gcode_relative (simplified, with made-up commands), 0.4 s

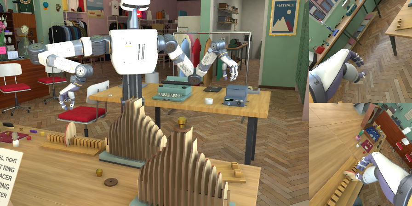R 318 -403 241, 1 2 -100, -37 -93 -2, 12, tips 15 33 124, 24 60 125, 6 60 125, -10 40 66, -21 39 59. L 284 546 347, 0 0 -100, -88 -47 0, 23, tips 15 -28 124, 23 -66 126, 6 -66 125, -10 -40 66, -22 -39 60. Base. Camera 1807 -250 637, -94 20 -26, 21 98 -1

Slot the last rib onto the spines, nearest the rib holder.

T1 G91 G1 X-23.6 Y-3.0 Z-24.4 A-0.9 B0.4 C-4.8 S11.7
T2 G91 G1 X0.0 Y0.0 Z0.0 A0.0 B0.0 C0.0 S22.9
